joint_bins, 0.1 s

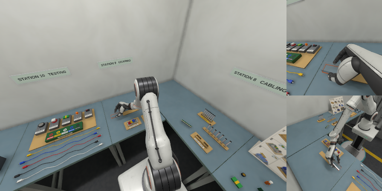R joints 15 43 108 -65 -49 104, 696 53 67, 5 67 -74, 100 -5 2, 24, tips 21 36 176, 21 100 177, 9 62 94, -14 59 84, -31 58 76. Torso joints 540. Camera 17 115 837, 67 -37 -64, -48 -88 0

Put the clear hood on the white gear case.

136 124 135 125 121 128 16 128 128 128 128 128 128 128 128 128 128 128 128 128 128 128 128
